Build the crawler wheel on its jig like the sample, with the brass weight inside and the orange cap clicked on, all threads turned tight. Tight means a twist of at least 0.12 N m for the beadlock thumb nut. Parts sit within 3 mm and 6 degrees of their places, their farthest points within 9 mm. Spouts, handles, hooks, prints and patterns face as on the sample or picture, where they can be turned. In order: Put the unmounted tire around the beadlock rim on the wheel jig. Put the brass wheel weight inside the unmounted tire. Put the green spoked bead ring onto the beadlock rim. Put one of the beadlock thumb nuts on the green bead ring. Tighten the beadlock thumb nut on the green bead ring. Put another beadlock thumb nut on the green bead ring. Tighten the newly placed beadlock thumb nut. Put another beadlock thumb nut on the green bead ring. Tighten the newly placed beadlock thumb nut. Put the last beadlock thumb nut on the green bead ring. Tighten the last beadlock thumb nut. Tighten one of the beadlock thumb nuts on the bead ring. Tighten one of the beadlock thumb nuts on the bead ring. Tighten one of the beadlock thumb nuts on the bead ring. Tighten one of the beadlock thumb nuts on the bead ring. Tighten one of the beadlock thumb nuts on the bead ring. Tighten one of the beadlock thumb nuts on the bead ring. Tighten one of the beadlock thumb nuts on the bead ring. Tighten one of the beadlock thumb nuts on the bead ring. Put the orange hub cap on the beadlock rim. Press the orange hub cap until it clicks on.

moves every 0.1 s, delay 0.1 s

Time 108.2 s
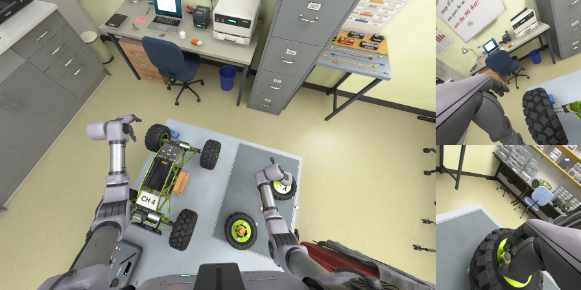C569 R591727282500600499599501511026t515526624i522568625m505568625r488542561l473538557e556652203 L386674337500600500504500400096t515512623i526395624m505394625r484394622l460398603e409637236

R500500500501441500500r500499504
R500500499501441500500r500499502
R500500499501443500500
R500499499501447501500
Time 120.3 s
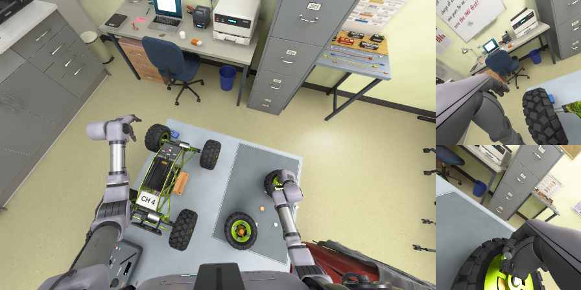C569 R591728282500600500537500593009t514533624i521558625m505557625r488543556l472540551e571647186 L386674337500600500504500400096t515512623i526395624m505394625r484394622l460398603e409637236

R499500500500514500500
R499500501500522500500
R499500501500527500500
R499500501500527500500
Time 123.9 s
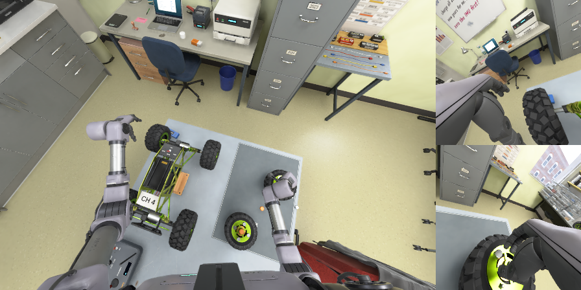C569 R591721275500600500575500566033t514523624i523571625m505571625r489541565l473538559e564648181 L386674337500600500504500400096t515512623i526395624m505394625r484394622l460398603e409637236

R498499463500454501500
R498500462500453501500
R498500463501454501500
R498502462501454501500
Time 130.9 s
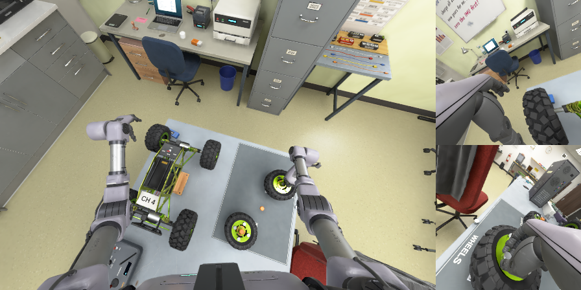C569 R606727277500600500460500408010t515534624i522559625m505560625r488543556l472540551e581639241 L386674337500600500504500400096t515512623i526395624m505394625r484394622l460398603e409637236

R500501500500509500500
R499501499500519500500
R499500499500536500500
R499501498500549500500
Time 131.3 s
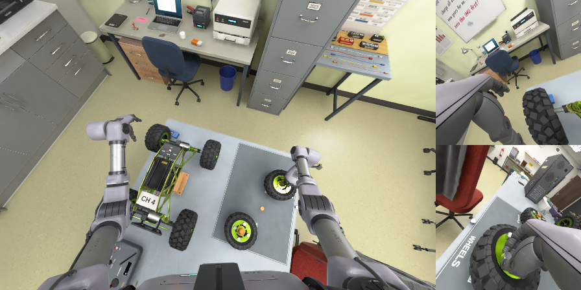C569 R606727277500600500445500417010t515534624i522559625m505559625r488543556l472540551e585638239 L386674337500600500504500400096t515512623i526395624m505394625r484394622l460398603e409637236

R500501499500557500500
R499501499501559501500
R499500499501559501500
R499500499501559501500
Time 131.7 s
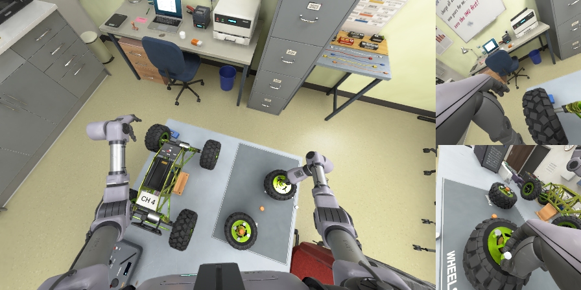C569 R606727277501600500402501481010t515534624i522559625m505559625r488543556l472540551e598638222 L386674337500600500504500400096t515512623i526395624m505394625r484394622l460398603e409637236

R499501500501560501500
R499501500501560500500
R499501500501557500500
R499501500501555500500
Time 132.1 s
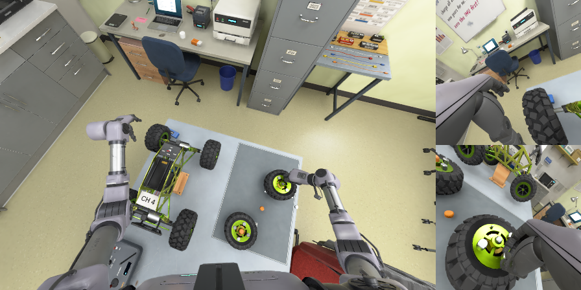C569 R612725276501600499419501559010t515534624i522559625m505559625r488543556l472540551e610633198 L393672337500600500504500400096t515512623i526395624m505394625r484394622l460398603e415635236

R499501500501551500500
R499501500501545500500
R499501500501543499500
R499501500501542499500
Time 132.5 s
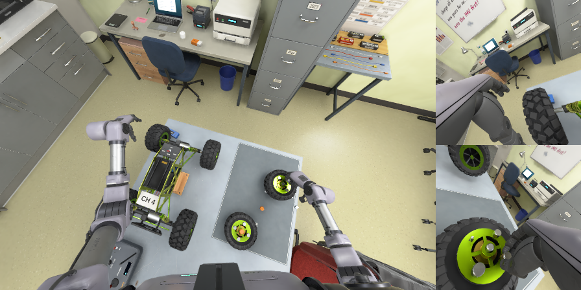C569 R605727277499600499476501597010t515534624i522559625m505559625r488543556l472540551e596638186 L386674337500600500504500400096t515512623i526395624m505394625r484394622l460398603e409637236

R499501501501541499500
R499501501501541499500
R499501501501545498500
R500501501500548498500
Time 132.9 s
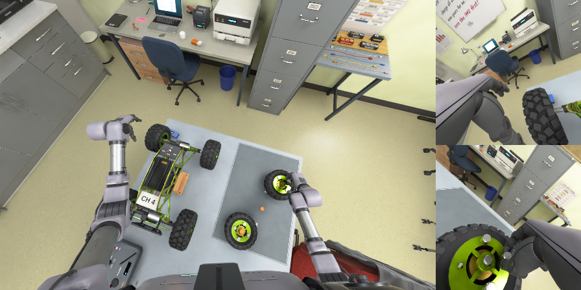C569 R605727277499600500533501594010t515534624i522559625m505560625r488543556l472540551e582643183 L386674337500600500504500400096t515512623i526395624m505394625r484394622l460398603e409637236

R500501501500552499500
R500501501500556499500
R501501501500559499500
R501501501499559499500
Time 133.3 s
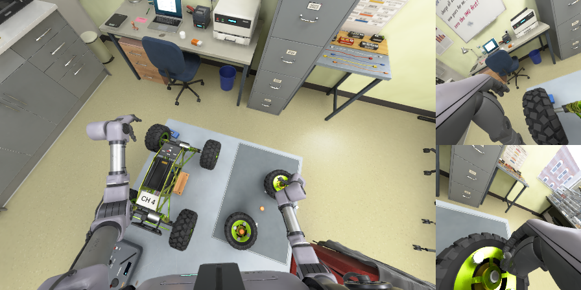C569 R605727277499600500588501547010t515534624i522559625m505559625r488543556l472540551e570649192 L386674337500600500504500400096t515512623i526395624m505394625r484394622l460398603e409637236

R501501500499559499500
R501500500499560499500t503517493i500494498m500493497
R501500500499560499500
R501501500499559500500
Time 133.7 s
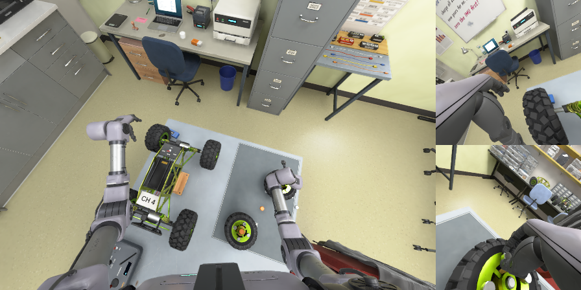C569 R606727278500600501594501466010t515534624i522559625m505559625r488543556l472540551e565651213 L386674337500600500504500400096t515512623i526395624m505394625r484394622l460398603e409637236

R501500500499559500500
R501500499498558500500t502515495
R500500499498548500500t501507498i500497499m500497499
R500500499499533500500t500499500i500501500m500500501
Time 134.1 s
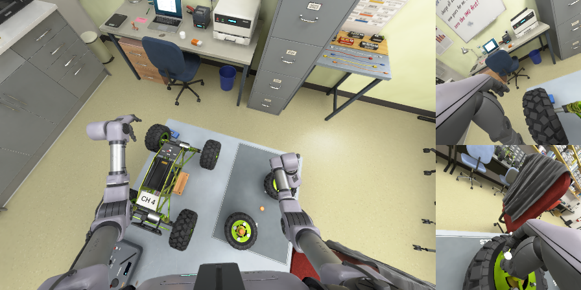C569 R606727277500600501541500409010t515534624i522559625m505560624r488543556l472540551e570646232 L386674337500600500504500400096t515512623i526395624m505394625r484394622l460398603e409637236

R500499499499513501500m500501500
R500499500500494501500t500501500m500500499
R499499500500472500500t500501500m500500499
R499499500500454500500t501500500i500501500m500501500
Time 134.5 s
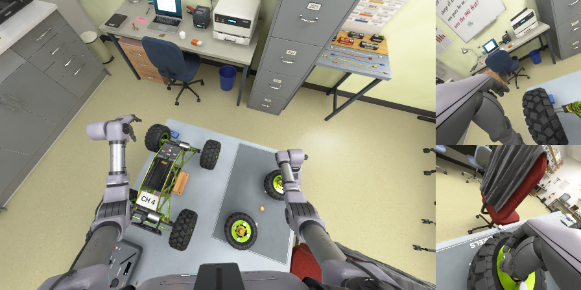C569 R606727277500600500530500405014t515532624i522560625m505561624r488543556l472540551e570646232 L386674337500600500504500400096t515512623i526395624m505394625r484394622l460398603e409637236

R499499500500444500500t500496499i500505500m500505500
R499498500500440500500t500496499
R499498500500440499500m500503500
R499499500501441499500t500498500m500501500r500499504l500499503
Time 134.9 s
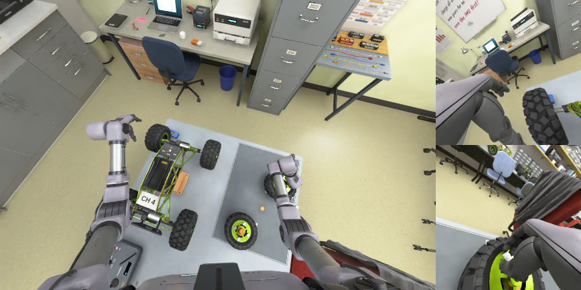C569 R606726277499600499588500453021t515528623i522565625m505565624r488543556l472540551e565651212 L386674337500600500504500400096t515512623i526395624m505394625r484394622l460398603e409637236

R499500500501440500500t500499501i500501501m500501501r500498506l500498505
R500500499501441500500r500498508l501498506
R500499500501440500500i500501500
R500499499501440500500r500500504l500500503
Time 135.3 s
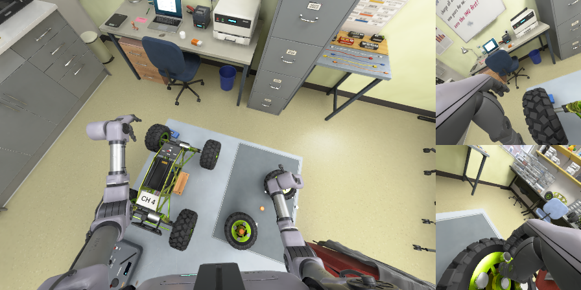C569 R605727277500600499594501533024t515527624i522566626m505566625r489540563l473538557e570649192 L386674337500600500504500400096t515512623i526395624m505394625r484394622l460398603e409637236

R500499499501443500500r500500502l500500502
R500500499501447501500
R499499500501450501500
R500499500501454500500
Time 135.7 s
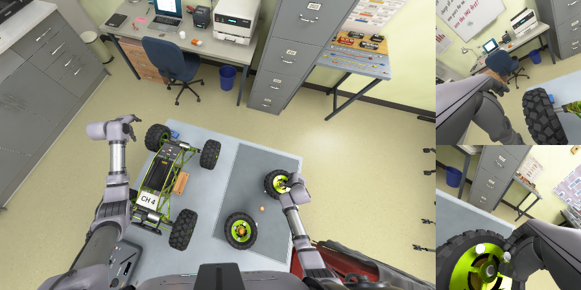C569 R611725276500600499544501590024t515527624i522567625m505566625r489540565l473538559e589641182 L393672337500600500504500400096t515512623i526395624m505394625r484394622l460398603e415635236

R501499500501456500500
R501499500500457501500
R501499500500458501500
R500499501500457501500
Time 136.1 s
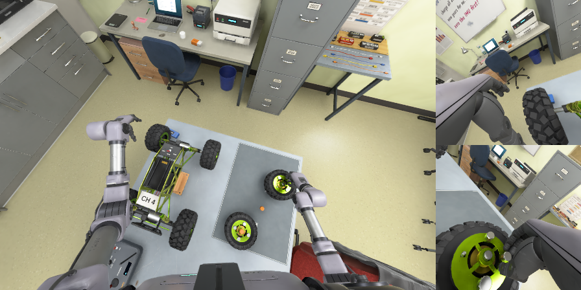C569 R605727277501600499485501599024t515527624i522567625m505566625r489540566l473538559e597637185 L386674337500600500504500400096t515512623i526395624m505394625r484394622l460398603e409637236

R500499500500453501500
R501498501500450501500
R500498501500446501500
R500498502500443502500
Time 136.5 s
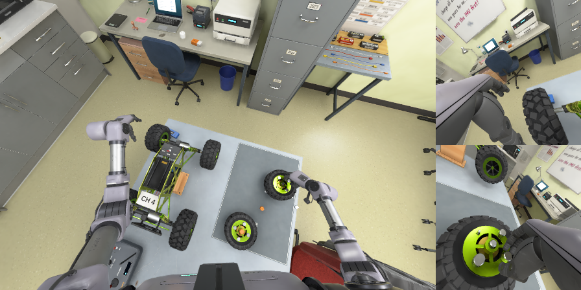C569 R606727276502600500428501569024t515527624i522567625m505566625r489540566l473538559e605634199 L386674337500600500504500400096t515512623i526395624m505394625r484394622l460398603e409637236

R500498502499440502500
R501498501499440501500
R500499501499440500500
R500501500499440500500
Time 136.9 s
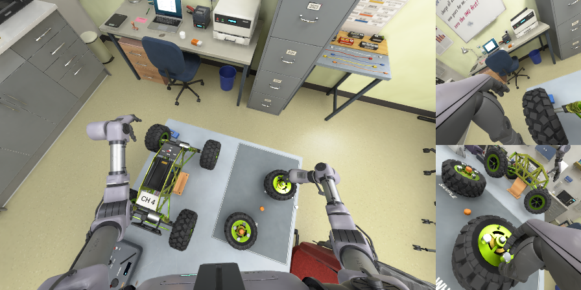C569 R612725276501600501400501494024t515527624i522567625m505566625r489540566l473538559e603636222 L393672337500600500504500400096t515512623i526395624m505394625r484394622l460398603e415635236

R499501502499441500500t500503500i500497500m500496500
R499501501498440500500t500504500i500496500m500495500
R499500501498447500500t500504500i500496500m500495500
R499501500499463499500t500504500i500496500m500495500
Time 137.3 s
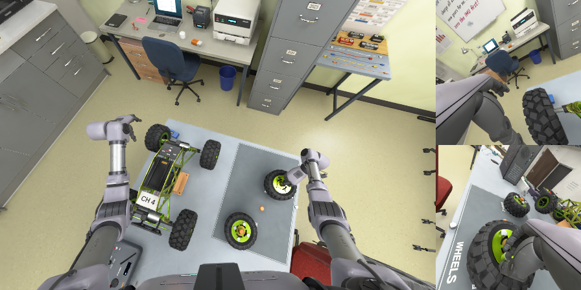C569 R612725276499600501437500423018t515530624i522564625m505562625r489540566l473538559e590636239 L393672337500600500504500400096t515512623i526395624m505394625r484394622l460398603e415635236

R500501500499479499500t500504500i500496500m500495500
R500500500499490499500t500499500i500496500m500499500
Ri500496500m500501500
Rt500504499i500499500m500497499
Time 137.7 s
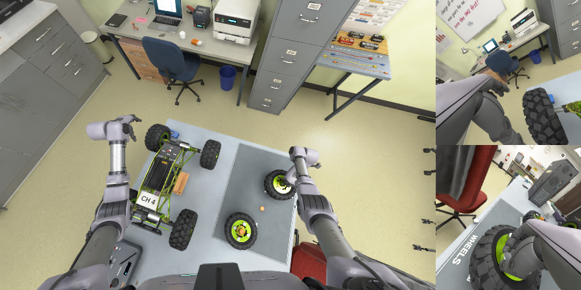C569 R606727277500600500460500408014t516531625i522560625m505560626r489540566l473538559e580639241 L386674337500600500504500400096t515512623i526395624m505394625r484394622l460398603e409637236

Rt500511497i500497498m500493497r500500499l500500499
Rt501515496i500496498m500492497r500500497l500500497
Rt500513496i500495498
Rr500500497
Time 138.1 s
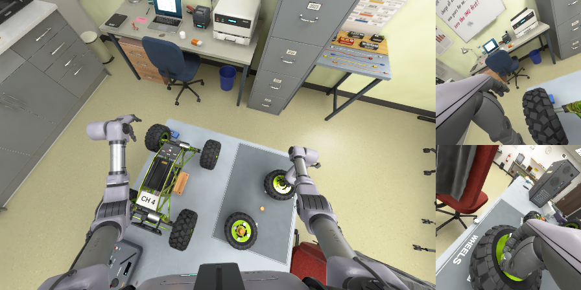C569 R606727277500600500460500408011t516533624i522559625m505559626r489540563l473538557e580639242 L386674337500600500504500400096t515512623i526395624m505394625r484394622l460398603e409637236

R500500501r500500497l500500498
Rt500511497l500500498
Rr500500497l500500498
R500500500r500501497l500501498
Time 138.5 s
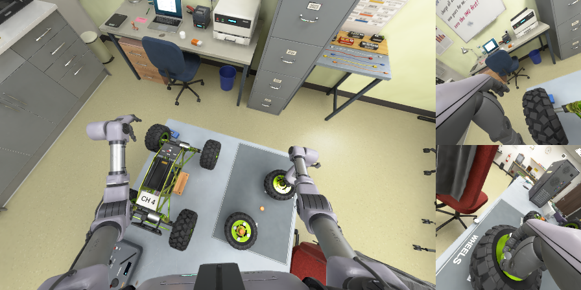C569 R606727277500600500460500408011t516533624i522559625m505559626r489540560l473538555e580639242 L386674337500600500504500400096t515512623i526395624m505394625r484394622l460398603e409637236

R500500500500502500500
R500500500500508500500r500501498l500501498
R500500500500518500500
R500500500500535500500
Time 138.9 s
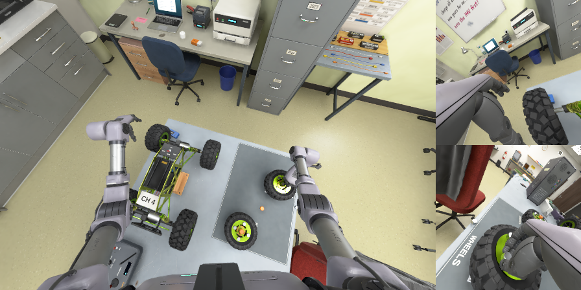C569 R606727277500600500450500414011t515533624i522559625m505559626r488541557l473539552e582638242 L386674337500600500504500400096t515512623i526395624m505394625r484394622l460398603e409637236

R500500499501550500500t501512497r500501499l500501499
R500500499501557500500t501513496i500495498m500492496l500501499
R500500499500558500500t501514495i500494498m500491496r500501499
R500500500500559501500t502516495i499493498m500490496l500501499
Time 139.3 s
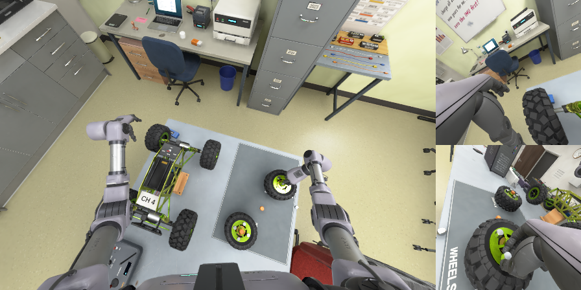C569 R606727277501600499404501471010t515534624i522559625m505559626r488542556l472540551e594638228 L386674337500600500504500400096t515512623i526395624m505394625r484394622l460398603e409637236

R499500500501559501500
R499500499501560500500
R499500499501558500500
R499501500501557500500
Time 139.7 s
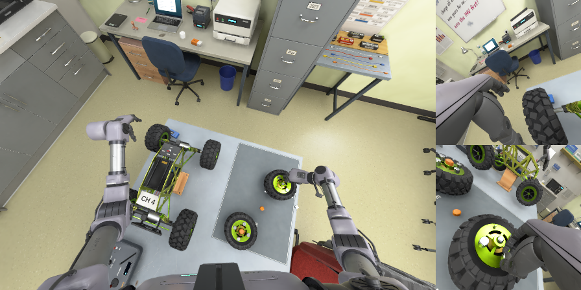C569 R612726276501600498414501551010t515534624i521559625m505559626r488543556l472540551e610634204 L393672337500600500504500400096t515512623i526395624m505394625r484394622l460398603e415635236

R500501499501556500500
R499501500501551500500
R499501500502546499500
R499501500501543499500
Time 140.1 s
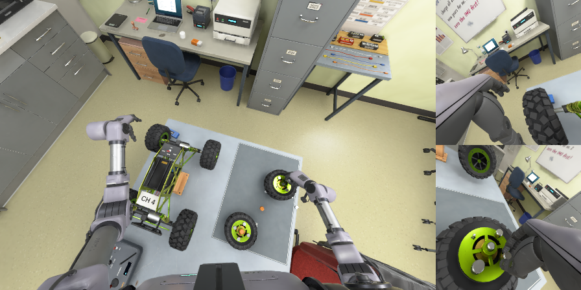C569 R605727277499600499469501595010t515534624i521559625m505559626r488543556l472540551e599637188 L386674337500600500504500400096t515512623i526395624m505394625r484394622l460398603e409637236

R499501500501542499500
R499501500501541499500
R499501500501541498500
R499501501500544499500
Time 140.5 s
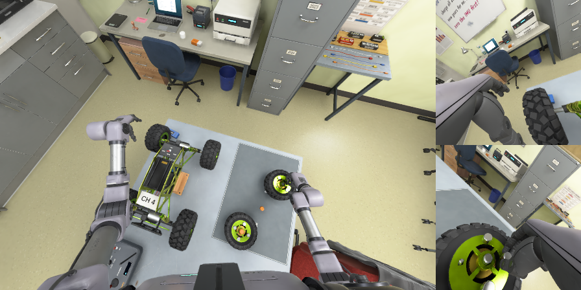C569 R605727277499600500526501597010t515534624i521559625m505559626r488543556l472540551e585642183 L386674337500600500504500400096t515512623i526395624m505394625r484394622l460398603e409637236

R499501501500547499500
R500501501500551499500
R500501501500556498500
R500500501500559499500
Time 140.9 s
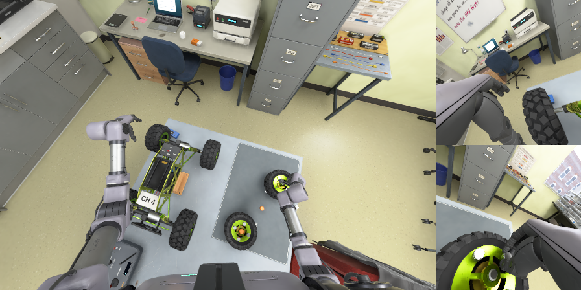C569 R611726277499600500582501557010t515533624i521558625m505559626r488543556l472540551e579646188 L393672337500600500504500400096t515512623i526395624m505394625r484394622l460398603e415635236

R500500501499560499500
R500501501499560499500
R500501501499560499500
R500500500499559499500
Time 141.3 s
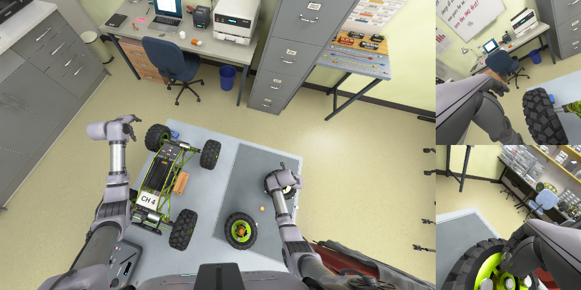C569 R606728278499600501597501476010t515533624i521558625m505559626r488543556l472540551e565651208 L386674337500600500504500400096t515512623i526395624m505394625r484394622l460398603e409637236

R500500500499559500500
R500500500498559500500
R500500500498558500500t501515495i500495498
R500500500499548500500t501507498i500498499m500496498
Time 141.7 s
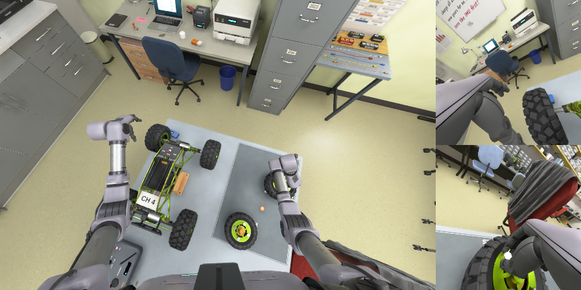C569 R606728277500600501548500412010t515534624i521558625m505559626r488543556l472540551e568647229 L386674337500600500504500400096t515512623i526395624m505394625r484394622l460398603e409637236

R500500500499534500500t500499500i500501500m500500501
R500500500499513501500m500500499
R499499500500493501500m500500499
R499499500500471500500m500499499
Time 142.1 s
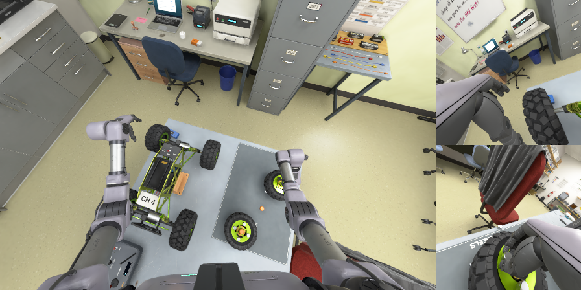C569 R606727277500600500526500403013t515532624i522560625m505561626r488543556l472540551e571645234 L386674337500600500504500400096t515512623i526395624m505394625r484394622l460398603e409637236

R499499500500454500500t500499500i500501500m500501500
R499499501500445500500t500495500i500505500m500505500
R499498500500442500500t500493500i501508500m500508500r500498505l500499504
R499498500500441499500t500495500m500506500r500499505
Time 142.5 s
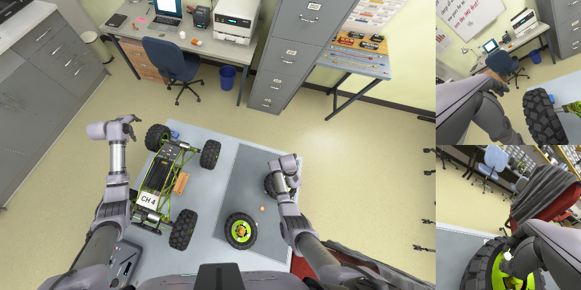C569 R606727278499600500583501444022t515528625i522565625m505565626r488542557l472540551e566650218 L386674337500600500504500400096t515512623i526395624m505394625r484394622l460398603e409637236

R499498499500440499500t500499500i500503500m500502500r500500506l500499504
R499499499501440500500r500499505l500499504
R500499499501440500500i500499500r500499505l500499504
R500499500501439500500l500499504
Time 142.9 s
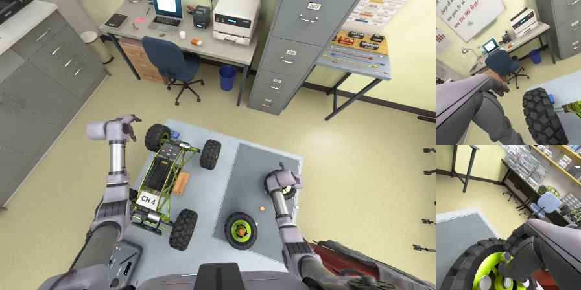C569 R605727278500600499597501523026t515527625i522568625m505567626r489541564l473539557e568650196 L386674337500600500504500400096t515512623i526395624m505394625r484394622l460398603e409637236

R500499499501440500500l500499502
R500500499501443500500
R500500498501448500500
R500499500501451501500
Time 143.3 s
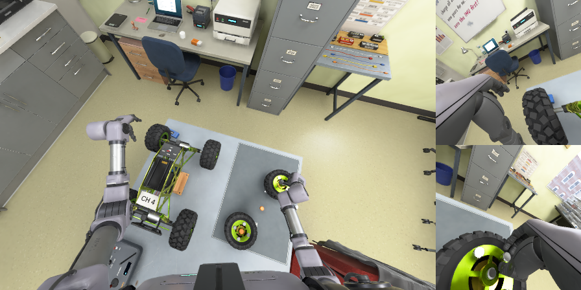C569 R611725276500600499552501585025t515527624i522567625m505567626r489541566l473538559e586643183 L393672337500600500504500400096t515512623i526395624m505394625r484394622l460398603e415635236

R501499500501454501500
R502499500501456501500
R501500499500458500500
R500499499500457500500
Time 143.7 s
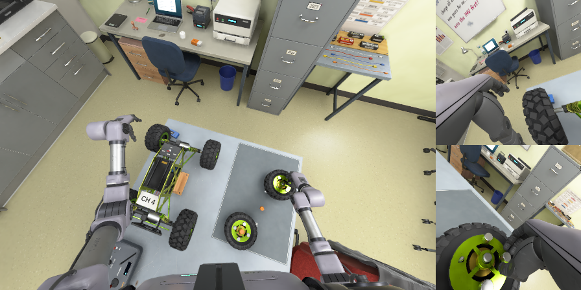C569 R605727277501600500493500600025t515527625i522567625m505567626r489541566l473538559e593639184 L386674337500600500504500400096t515512623i526395624m505394625r484394622l460398603e409637236

R500499500500457501500
R500499500499454501500
R501499501500449501500
R501498502500445501500
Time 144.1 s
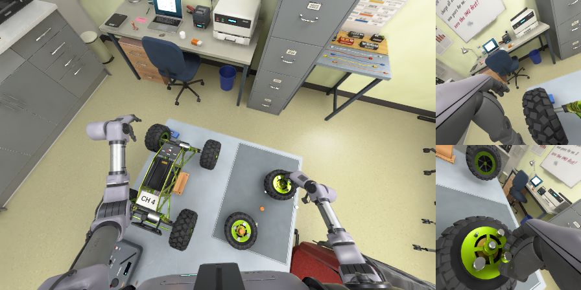C569 R605727276501600499441501581025t515527625i522567625m505567626r489541566l473538559e602635191 L386674337500600500504500400096t515512623i526395624m505394625r484394622l460398603e409637236

R501498501500443501500
R500499501499442501500
R500500500499441501500
R500500501498439501500
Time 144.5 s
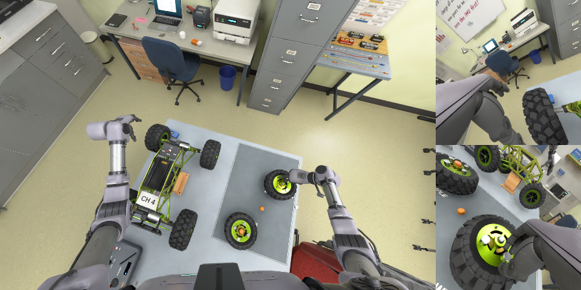C569 R612725276501600501400501505025t515527625i522567625m505567626r489541566l473538559e606635216 L393672337500600500504500400096t515512623i526395624m505394625r484394622l460398603e415635236

R500501500498440500500
R499501501498441500500t500504500i500498501m500496500
R499501500499440500500t500505500i500496500m500494500
R499501500498448499500i500495500m500495500
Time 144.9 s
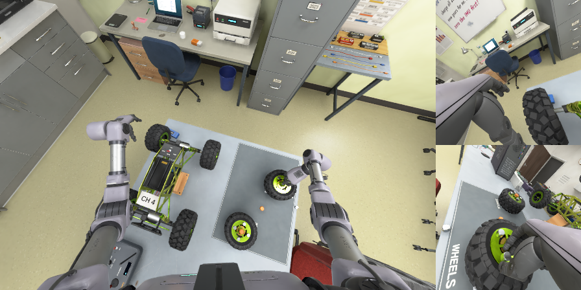C569 R606727277499600501429500429019t515530624i522565626m505563625r489541566l473538559e587638238 L386674337500600500504500400096t515512623i526395624m505394625r484394622l460398603e409637236

R499501499499463499500t500505500i499494500m500495500
R500501500499478499500t499500500i500495500m500495500
R501500499499491499500i499494500m500495500
R500500500499497499500t500505499i500498499m500498499
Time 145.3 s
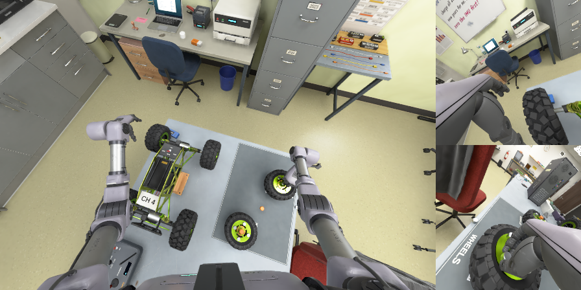C569 R606728277499600500459500409013t515531625i522560626m505558626r489541566l473538559e580639242 L386674337500600500504500400096t515512623i526395624m505394625r484394622l460398603e409637236

Rt501513496i500496498m500496497r500500498l500500498
Rt502519494i500494497m500494496r500500497
R501500500500505500500t501516495m500494497l500500497
R501500499500512500500t501511496i500494498m500495497r500500497
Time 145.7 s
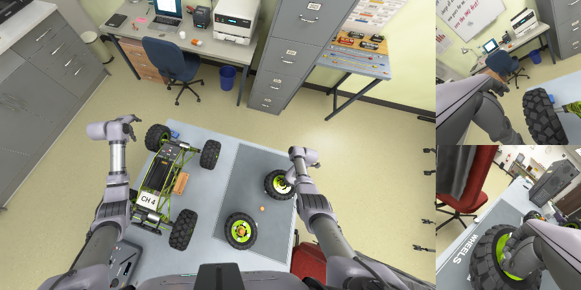C569 R606728277500600500458500409010t515534624i522560625m505558625r489541563l473538557e580639242 L386674337500600500504500400096t515512623i526395624m505394625r484394622l460398603e409637236

R501500499500526500500m500495498r500500497l500500498
R500500499500543500500l500500498
R500500499500554500500t502514496m500494498r500500497l500500498
R500500499500558500500t502515495i499493498m500493497l500501498
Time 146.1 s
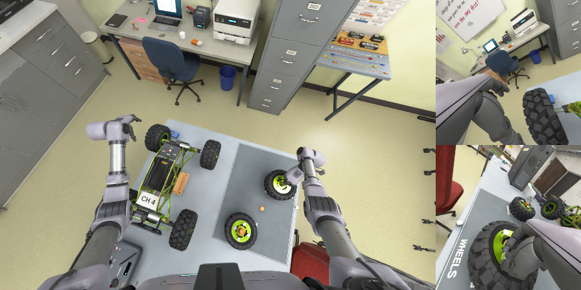C569 R606728277501600500418500443010t515534624i522560625m505558625r489541560l473538554e589638236 L386674337500600500504500400096t515512623i526395624m505394625r484394622l460398603e409637236

R500500499500559500500t502517495i499492498m500492497r500501497l500501498
R500500499501559501500l500501498
R499500499501560501500i499492497r500501498l500501498
R499500499501559500500r500501498
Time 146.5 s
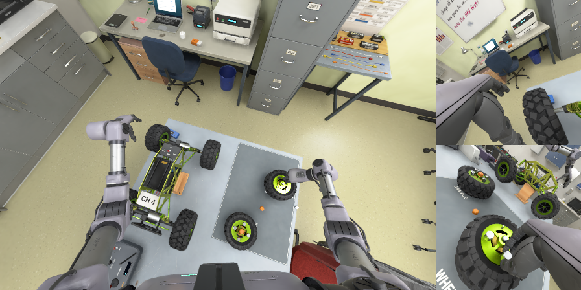C569 R606728277501600499402501522010t515535624i522560626m505558625r488542557l473539552e601637214 L386674337500600500504500400096t515512623i526395624m505394625r484394622l460398603e409637236

R498500499501559500500
R499501499501556500500
R499501500501553500500
R499500500501548500500
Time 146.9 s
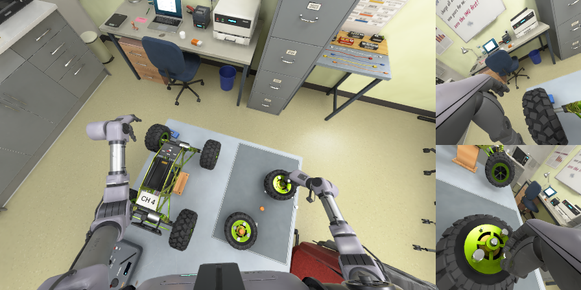C569 R612726276500600498447502585009t515534624i522560625m505558625r488542556l472539551e608633192 L393672337500600500504500400096t515512623i526395624m505394625r484394622l460398603e415635236

R499500500502545499500
R499500501502542499500
R499500501501541499500
R499500501501541499500
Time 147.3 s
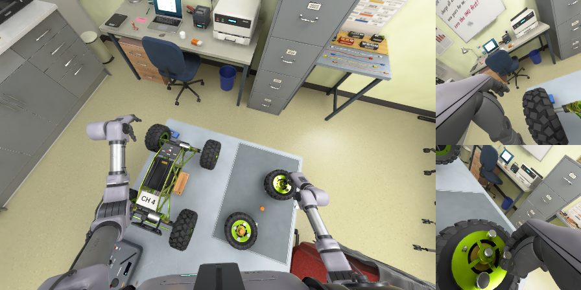C569 R606728277499600499504501600009t515534624i522560625m505558625r488542556l472539551e591640184 L386674337500600500504500400096t515512623i526395624m505394625r484394622l460398603e409637236

R499500501501543499500
R499500502501545499500
R499500502500547499500
R500500502500552499500
